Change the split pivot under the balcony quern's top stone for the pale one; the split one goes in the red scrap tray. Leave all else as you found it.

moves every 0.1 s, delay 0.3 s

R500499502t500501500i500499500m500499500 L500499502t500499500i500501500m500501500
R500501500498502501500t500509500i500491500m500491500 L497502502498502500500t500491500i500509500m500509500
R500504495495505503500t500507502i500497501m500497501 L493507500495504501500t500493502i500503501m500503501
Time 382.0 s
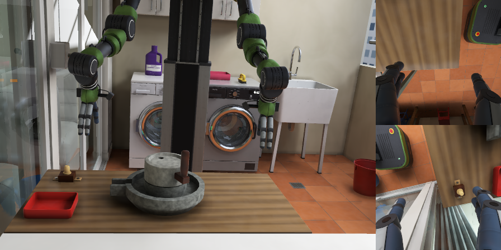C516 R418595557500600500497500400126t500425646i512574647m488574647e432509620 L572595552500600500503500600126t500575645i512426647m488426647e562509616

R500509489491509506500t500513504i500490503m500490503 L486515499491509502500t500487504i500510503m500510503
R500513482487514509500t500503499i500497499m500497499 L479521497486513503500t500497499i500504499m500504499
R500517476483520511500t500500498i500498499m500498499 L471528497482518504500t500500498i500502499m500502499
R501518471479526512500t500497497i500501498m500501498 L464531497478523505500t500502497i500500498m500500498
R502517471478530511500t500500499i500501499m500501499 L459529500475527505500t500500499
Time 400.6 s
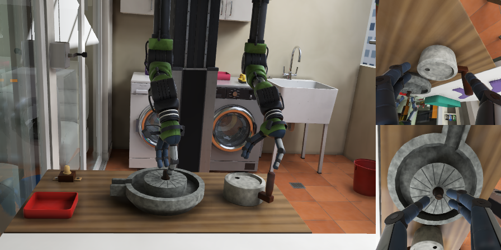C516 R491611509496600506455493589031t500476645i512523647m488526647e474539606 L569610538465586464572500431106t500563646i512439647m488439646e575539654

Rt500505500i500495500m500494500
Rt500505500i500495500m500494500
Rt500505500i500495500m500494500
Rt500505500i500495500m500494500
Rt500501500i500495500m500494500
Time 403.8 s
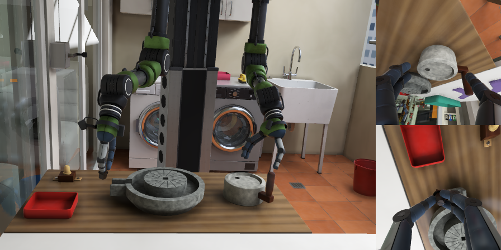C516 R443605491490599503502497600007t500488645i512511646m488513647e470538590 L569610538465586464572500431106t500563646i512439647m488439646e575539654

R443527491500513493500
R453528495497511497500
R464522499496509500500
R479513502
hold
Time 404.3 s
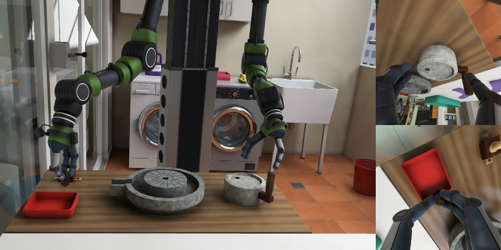C516 R417612486501599511522489597007t500488645i512511646m488513647e457531571 L569610538465586464572500431106t500563646i512439647m488439646e575539654

hold
hold
Rt500507497m500492497
hold
hold
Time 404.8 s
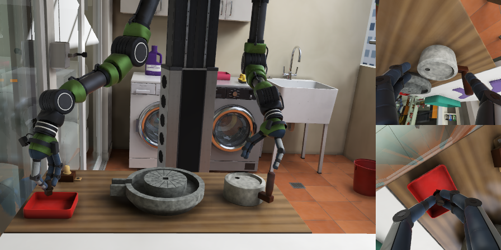C516 R407618485502600507530493595007t500488645i512511646m488513647e451528567 L569610538465586464572500431106t500563646i512439647m488439646e575539654

R501505501
R501511501
R501518501
R501520501
R500519501
R500517501t500505498i500496498m500494497
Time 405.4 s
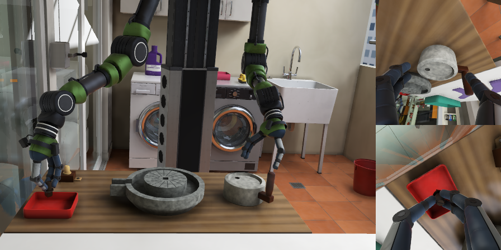C516 R407620485502600507530493595007t500487645i512511646m488513647e451527566 L569610538465586464572500431106t500563646i512439647m488439646e575539654

R500511501t500502499i500499499m500498499
R501507502t500499500i500501500m500501500
Rt500498500i500502500m500502500
Rt500497500i500503500m500503500
Rt500496500i500504500m500505500
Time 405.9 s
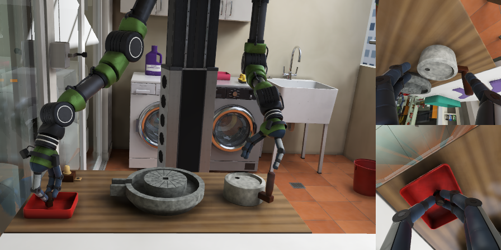C516 R407628485501600507530492595008t500487645i512512646m488513647e447523560 L569610538465586464572500431106t500563646i512439647m488439646e575539654

Rt500489500i500512500m500512500
Rm500509500
hold
hold
R501487502t500494500i500506500m500506500
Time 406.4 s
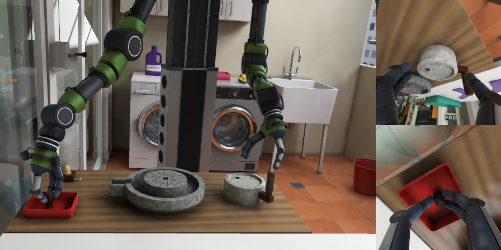C516 R407629485501600507530493595019t500481645i512517646m488519647e447522559 L569610538465586464572500431106t500563646i512439647m488439646e575539654

R501476507500500501500
R503471525502499503500
R505474546503499506500
R506480563504502507500
R504483570503505506500
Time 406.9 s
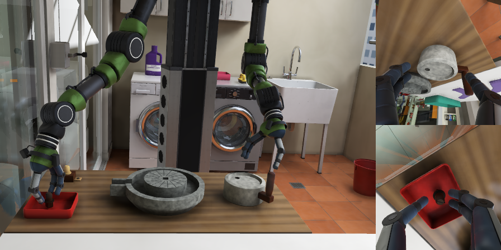C516 R407626485501600507530493595040t500471645i512528646m488528647e449525562 L569610538465586464572500431106t500563646i512439647m488439646e575539654

R500486572501509504500
R496488572499512501500
R492491571497515498500
R489493569496517496500
R489496559497515495500
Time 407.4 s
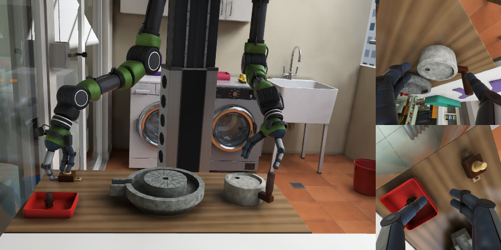C516 R408617508494599511534492594044t500469645i512530646m488530647e462537588 L569610538465586464572500431106t500563646i512439647m488439646e575539654

R490498546498512495500
R493499528499507496500
hold
hold
hold
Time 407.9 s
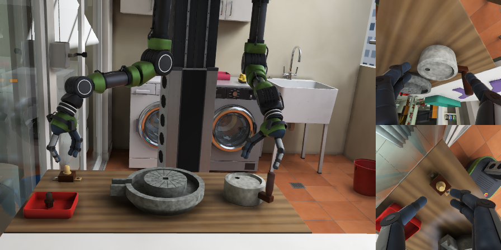C516 R404615533501600506553494585044t500469645i512530646m488530647e472539604 L569610538465586464572500431106t500563646i512439647m488439646e575539654

hold
hold
R501506500t500504500i500496500m500495500
R502513498
R502523496t500504500i500496500m500495500
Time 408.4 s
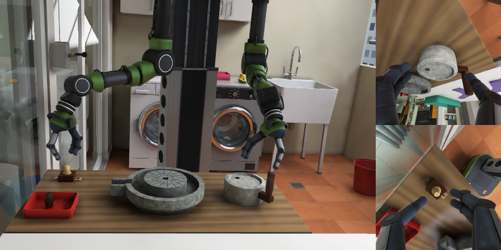C516 R403615537503600506555493583044t500469645i512530646m488530647e473539605 L569610538465586464572500431106t500563646i512439647m488439646e575539654

R502528496t500501500i500499500m500498500
R502528497t500505499i500496499m500496499
R502522499499499500500t500504500i500496500m500495500
R501513500m500495500
Rt500503501i500497501m500496500
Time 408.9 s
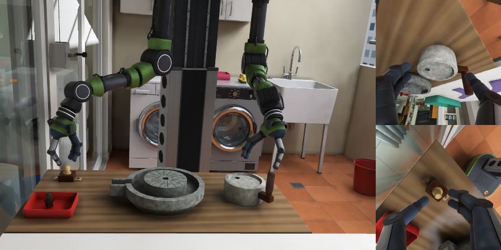C516 R403621535503600506555493583035t500473645i512526646m488525647e471539603 L569610538465586464572500431106t500563646i512439647m488439646e575539654

R500501502500500500500t500504501i500496501m500495500
Rt500504500i500496500m500495500
Rt500505500i500495500m500495500
Rt500505500i500494500m500495500
Rt500505500m500495500
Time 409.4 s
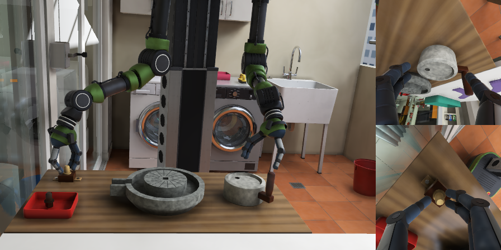C516 R403627535503600506554493584025t500478646i512522647m488519646e469539602 L569610538465586464572500431106t500563646i512439647m488439646e575539654

Rt500505500i500495500m500495500
R501494501t500505500i500494500m500495500
R501489501t500500499i500494500m500500499
R501483501t500502499i500499499m500498499
R500480501t500505498i500498498m500496498
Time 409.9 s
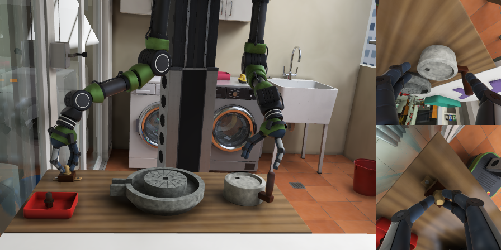C516 R403627535503600506554493584012t500484646i512515647m488513647e469539602 L569610538465586464572500431106t500563646i512439647m488439646e575539654

R500478501t500509497i500497498m500494498
R500478501
R500484502t500507498i500495499
Rt500506498m500494498
Ri500495498
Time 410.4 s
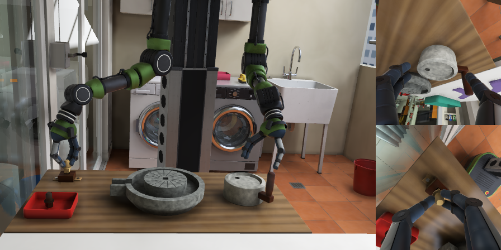C516 R403621535503600506554493584009t500486645i512513646m488512647e471539603 L569610538465586464572500431106t500563646i512439647m488439646e575539654

hold
hold
R509495496500496500500
R519490490500492500500
R532483483500486499500
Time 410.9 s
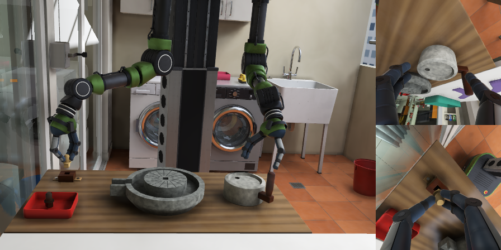C516 R403617535503600506554493584008t500487645i512512646m488512647e472539604 L569610538465586464572500431106t500563646i512439647m488439646e575539654

R541478479500481499500
R548474478500478499500
R551472479499477499500m500493498
R552469480499477499500t500508497i500495498
R552468482499477498500i500494498m500492498
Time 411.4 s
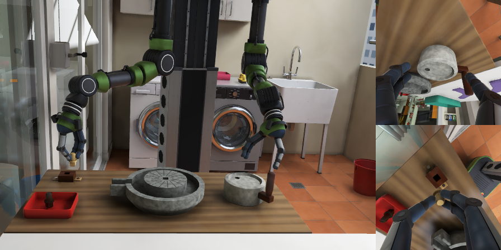C516 R412613530503600507543493590008t500487645i512512646m488512647e474539606 L569610538465586464572500431106t500563646i512439647m488439646e575539654

R552466484499476498500m500492497
R552464486499476498500
R553462488499477498500
R553460488498477498500
R552459488498477498500
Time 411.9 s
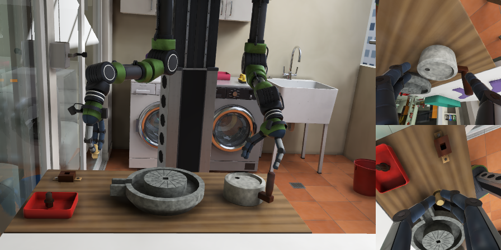C516 R433601522501600507511493599008t500487645i512512646m488512647e477539611 L569610538465586464572500431106t500563646i512439647m488439646e575539654

R551460488499477498500
R549466487500477498500
R547474486500477498500
R544487485500477499500
R541500486500477500500
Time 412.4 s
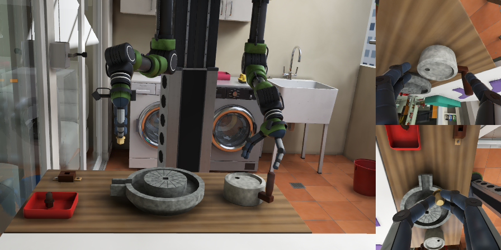C516 R453586517501600505480495598007t500487645i512512646m488512647e476539613 L569610538465586464572500431106t500563646i512439647m488439646e575539654

R540513488500477501500
R539523491500477501500
R539533494500477501500
R538541497499477501500
R534550500499479501500
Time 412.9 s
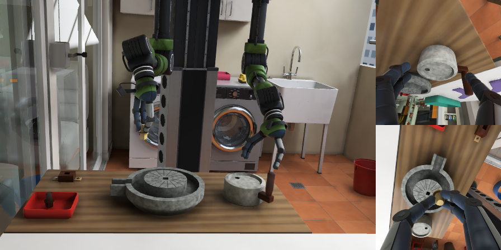C516 R474580511499600506446494584007t500487645i512512646m488512647e474539607 L569610538465586464572500431106t500563646i512439647m488439646e575539654

R528554502499483501500
R519549503499489501500
R510539502499494500500
R504524502
hold
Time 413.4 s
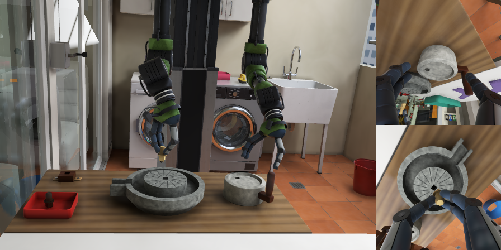C516 R487595509495600505425493565007t500487645i512512646m488512647e474539604 L569610538465586464572500431106t500563646i512439647m488439646e575539654

hold
hold
hold
hold
R500501500501492500500
